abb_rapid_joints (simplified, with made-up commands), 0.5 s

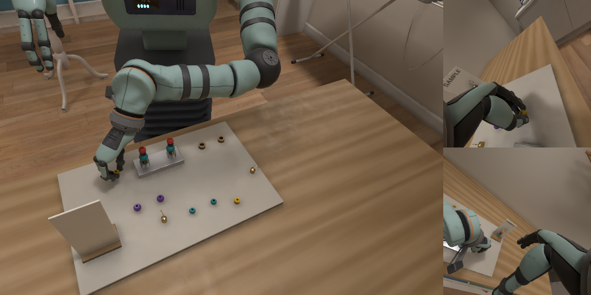R joints 106 78 -65 129 -130 105 -136, 435 -171 1134, 0 0 -100, 100 0 0, 81, tips 13 -10 103, 18 89 104, 3 90 105. L joints 73 16 -60 85 64 -84 68, 518 -111 889, 0 0 -100, -82 57 0, 6, tips 13 -28 105, 20 -48 106, 6 -47 105. Torso joints 230. Camera 895 31 1401, -63 14 -76, 13 99 8
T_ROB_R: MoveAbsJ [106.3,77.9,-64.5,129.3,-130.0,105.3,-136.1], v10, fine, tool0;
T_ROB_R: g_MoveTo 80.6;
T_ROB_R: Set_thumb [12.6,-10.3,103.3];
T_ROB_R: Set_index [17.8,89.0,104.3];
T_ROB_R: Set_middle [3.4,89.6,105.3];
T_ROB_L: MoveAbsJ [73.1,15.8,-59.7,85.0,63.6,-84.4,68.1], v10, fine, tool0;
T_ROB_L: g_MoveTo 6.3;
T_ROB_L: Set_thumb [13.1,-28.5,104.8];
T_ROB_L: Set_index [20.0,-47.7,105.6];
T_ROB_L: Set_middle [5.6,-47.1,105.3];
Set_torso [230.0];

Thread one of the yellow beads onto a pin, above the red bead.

T_ROB_L: MoveAbsJ [77.8,25.2,-54.0,99.3,77.9,-97.6,75.6], v200, fine, tool0;
T_ROB_L: g_MoveTo 0.0;
T_ROB_L: Set_thumb [12.8,-34.1,102.8];
T_ROB_L: Set_index [19.9,-44.4,104.6];
T_ROB_L: Set_middle [4.7,-44.6,103.8];
